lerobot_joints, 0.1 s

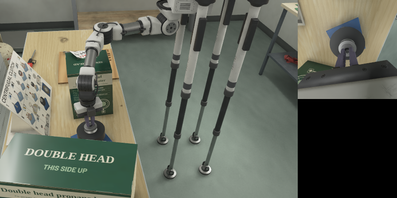R joints -13 91 -97 71 -87 84 152, 650 472 140, 0 0 -100, -92 -38 0, 12. Torso joints 670. Base. Camera 556 1378 1035, -14 -76 -64, -99 13 6
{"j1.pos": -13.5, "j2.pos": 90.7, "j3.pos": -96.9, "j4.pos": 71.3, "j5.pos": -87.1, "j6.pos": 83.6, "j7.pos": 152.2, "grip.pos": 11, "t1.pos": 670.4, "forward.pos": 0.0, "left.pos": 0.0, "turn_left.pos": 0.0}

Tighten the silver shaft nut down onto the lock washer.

{"j1.pos": -13.5, "j2.pos": 90.7, "j3.pos": -96.9, "j4.pos": 71.3, "j5.pos": -87.1, "j6.pos": 83.6, "j7.pos": 152.2, "grip.pos": 25, "t1.pos": 670.4, "forward.pos": 0.1, "left.pos": -0.1, "turn_left.pos": 0.0}
